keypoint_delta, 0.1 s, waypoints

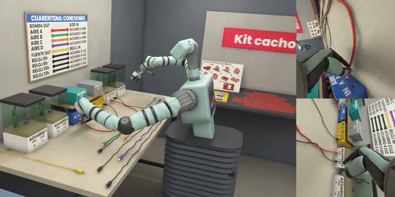R -72 509 1985, -19 91 38, -90 0 -44, 9, tips 13 24 104, 13 54 105, 6 36 62. L -342 655 1523, -56 71 42, -72 -17 -67, 0, tips 13 -32 105, 13 -48 106, 5 -37 55. Base. Camera 1501, 2 30 95, 100 -7 0

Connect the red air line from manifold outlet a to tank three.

R500500500504500502496500497t500499500i500500500m500500500 L499500500501500499501500499t501492498i502509498m500500500 B500501500
